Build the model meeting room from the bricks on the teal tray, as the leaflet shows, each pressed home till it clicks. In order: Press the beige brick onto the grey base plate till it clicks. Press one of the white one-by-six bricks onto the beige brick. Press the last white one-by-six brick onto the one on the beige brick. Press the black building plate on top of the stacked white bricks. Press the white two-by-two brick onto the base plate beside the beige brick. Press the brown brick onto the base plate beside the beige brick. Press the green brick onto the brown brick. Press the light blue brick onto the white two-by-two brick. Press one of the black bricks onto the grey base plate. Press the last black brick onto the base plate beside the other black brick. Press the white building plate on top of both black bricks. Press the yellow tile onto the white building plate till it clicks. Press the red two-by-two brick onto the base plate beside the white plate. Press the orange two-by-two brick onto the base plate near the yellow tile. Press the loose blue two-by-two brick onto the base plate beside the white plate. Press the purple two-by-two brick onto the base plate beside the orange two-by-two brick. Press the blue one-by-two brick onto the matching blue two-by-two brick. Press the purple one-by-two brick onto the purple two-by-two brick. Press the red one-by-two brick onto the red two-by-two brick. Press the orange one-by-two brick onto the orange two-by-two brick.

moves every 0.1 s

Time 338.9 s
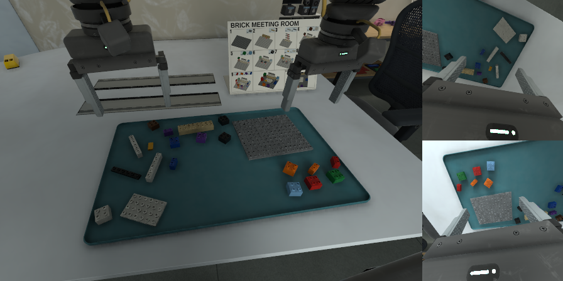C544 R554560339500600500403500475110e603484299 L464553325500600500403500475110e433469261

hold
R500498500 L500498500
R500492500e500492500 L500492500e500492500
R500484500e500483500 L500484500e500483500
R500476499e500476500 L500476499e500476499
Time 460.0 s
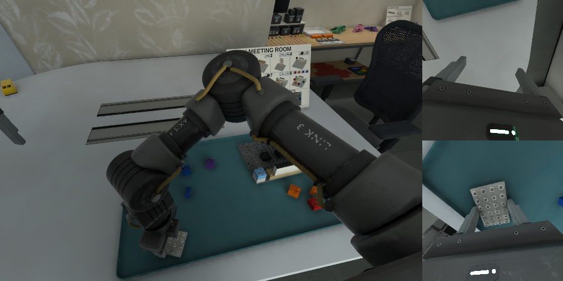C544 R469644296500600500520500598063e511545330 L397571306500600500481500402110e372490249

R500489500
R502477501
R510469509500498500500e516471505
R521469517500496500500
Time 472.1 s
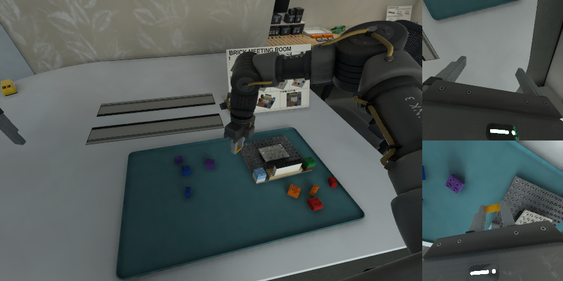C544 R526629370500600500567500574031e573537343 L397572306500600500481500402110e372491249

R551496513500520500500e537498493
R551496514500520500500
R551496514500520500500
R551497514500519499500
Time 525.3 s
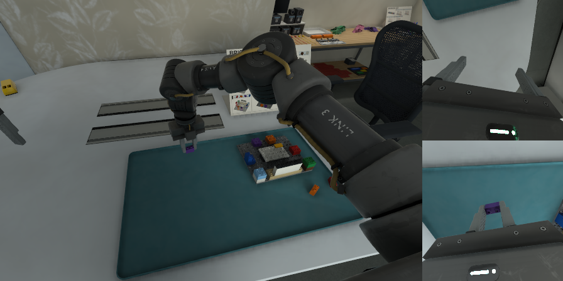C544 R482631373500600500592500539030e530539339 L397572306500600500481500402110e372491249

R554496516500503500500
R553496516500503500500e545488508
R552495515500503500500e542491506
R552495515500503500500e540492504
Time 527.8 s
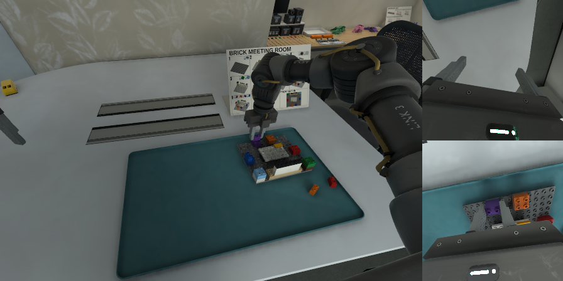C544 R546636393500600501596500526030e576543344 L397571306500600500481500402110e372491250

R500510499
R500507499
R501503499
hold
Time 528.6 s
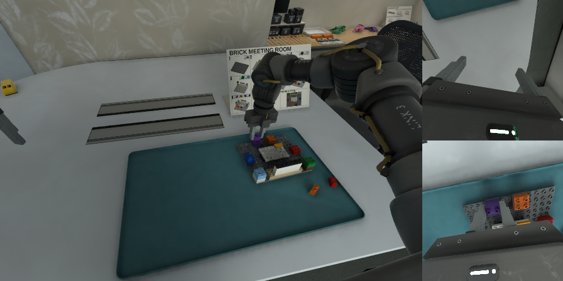C544 R546636392500600500596500526031e576543343 L397571306500600500481500402110e372490249

hold
hold
R500497500
R500488500
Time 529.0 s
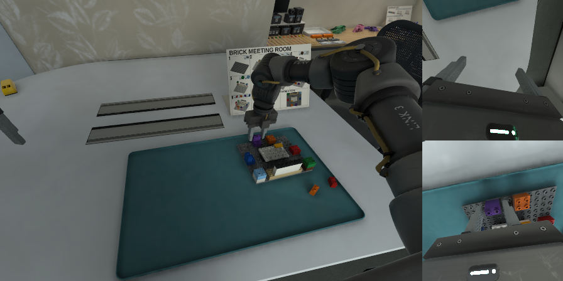C544 R545636392500600499596500526042e576543343 L397571306500600500481500402110e372490249

R501478499501501500492
R506469495500503500500
R513467489500505500500
R525473479500507500500
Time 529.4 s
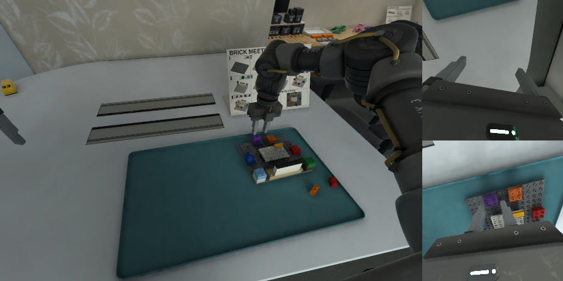C544 R548626390500600500597500523034e581536341 L397571306500600500481500402110e372490249

R536484470500508500500
R544495464499509500500
R546501463499509500500
R544504463499509500500
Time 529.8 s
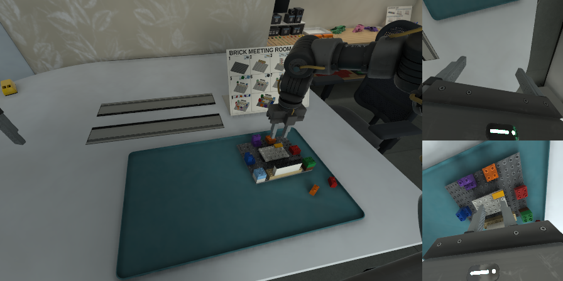C544 R563622377500600500599500511034e602534334 L397571306500600500481500402110e372491249

R543504463500509500500e549502472
R542503463500509500500
R543503463499509500500
R544503463499509500500
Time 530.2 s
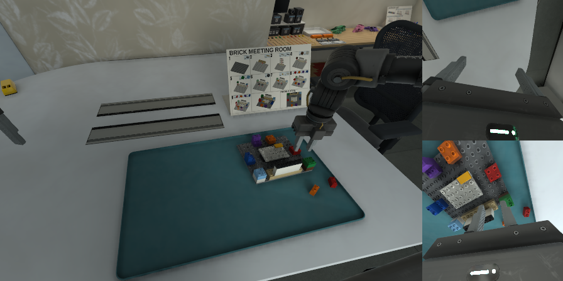C544 R581623362500600500600500499034e622536321 L397572306500600500481500402110e372491249

R545504463499509500500
R543506464500509500500
R540508466500508500500
R532511473500507500500
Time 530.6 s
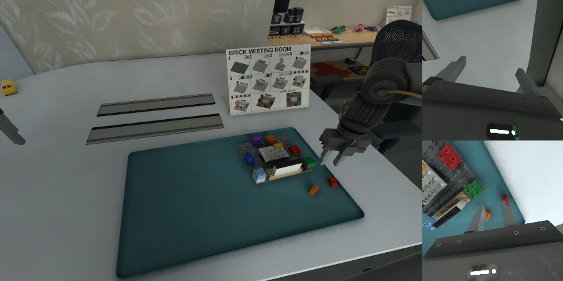C544 R598626348500600501599501486034e637542305 L397571306500600500481500402110e372491249

R521514482499505500500
R511513490499503499500
R504510496499502499500
R501506500
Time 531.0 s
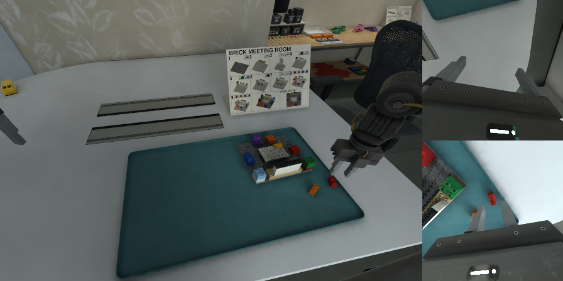C544 R604630343500600500598500481034e642546300 L397571306500600500481500402110e372491249

hold
hold
hold
hold
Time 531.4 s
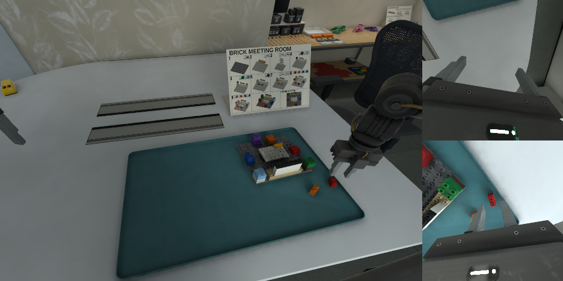C544 R604631343500600500598500481034e642546300 L397571306500600500481500402110e372491249

R499508500500498500500
R499516501500496500500
R500520501500496500500e499502503
R500518501
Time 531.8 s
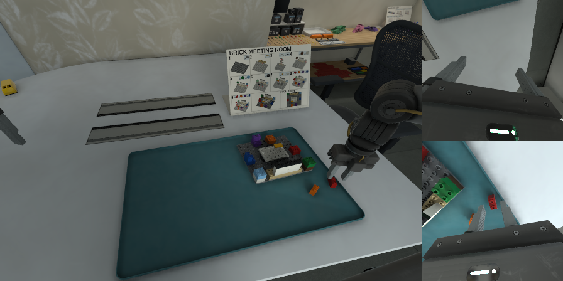C544 R604636343500600499599500485034e641547301 L397571306500600500481500402110e372490249

R500514500
R500510499
hold
hold
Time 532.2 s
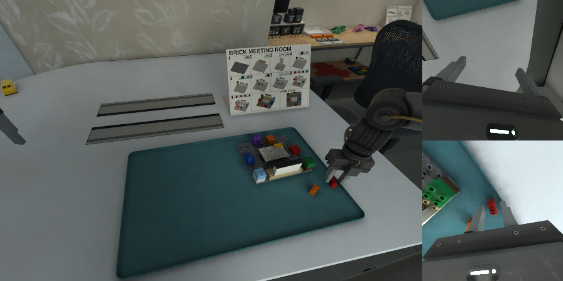C544 R604640343500600500599500485034e641547302 L397571306500600500481500402110e372490249

R499500500
R500500500500500500466
R500500500
hold
hold
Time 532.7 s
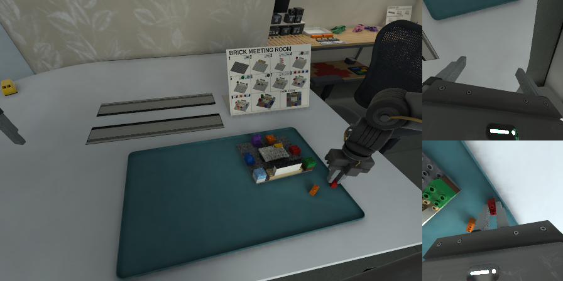C544 R604641343500600500599500485015e641547302 L397571306500600500481500402110e372490249

hold
hold
hold
hold
R500488500500499500500
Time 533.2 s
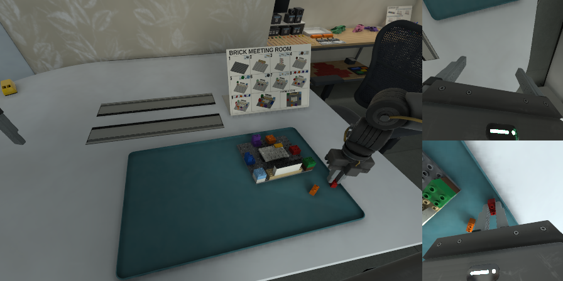C544 R604640343500600499599500485014e641547302 L397571306500600500481500402110e372490249

R498476502500498500500
R492468513501494500500
R486468525500490500500
R478475539500487500500e472478533
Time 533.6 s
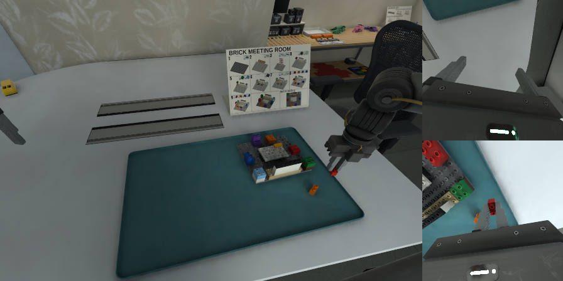C544 R600628350500600500600500495014e638543305 L397571306500600500481500402110e372491249

R473483549500486500500
R471490553500485499500
R471494552500485500500
R474502546500487500500
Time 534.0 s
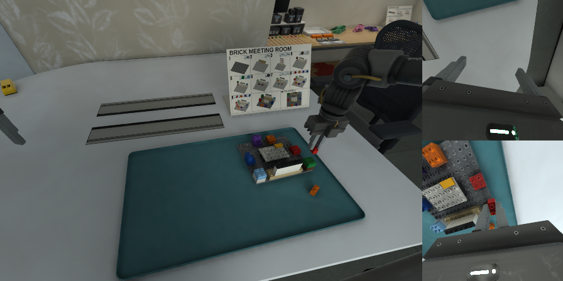C544 R589625370500600499599500515014e623537320 L397572306500600500481500402110e372490248

R478510540501488500500
R486518525501491500500
R494521512501494500500
R499518503
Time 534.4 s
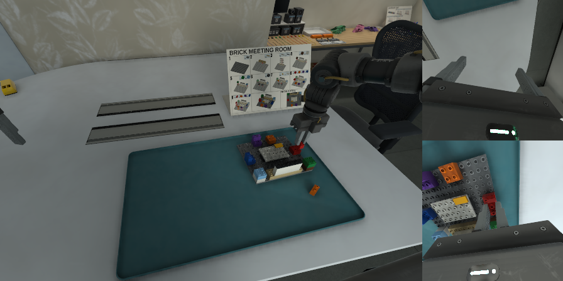C544 R584631379500600500596500526014e611539329 L397571306500600500481500402110e372490249

R501512500
hold
hold
hold
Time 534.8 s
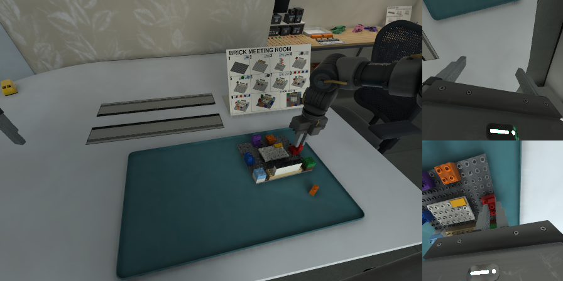C544 R584633380500600500596500526014e611541330 L397571306500600500481500402110e372491249

hold
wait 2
R500499501
R500498502
R500498502
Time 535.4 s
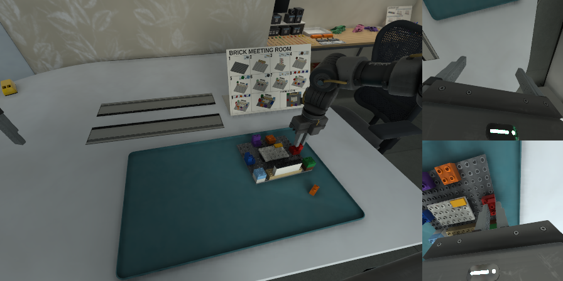C544 R584633380500600500596500526014e611541330 L397571306500600500481500402110e372491249

R500500501
R500502500
R500504500
R500505500
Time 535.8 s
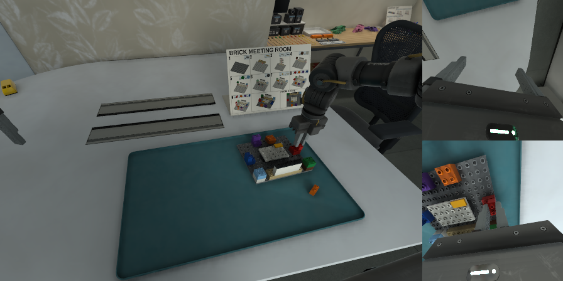C544 R584633380500600500596500526014e611541330 L397571306500600500481500402110e372490249

R500507501
R500509501
R500510501e497501502
Re499502501
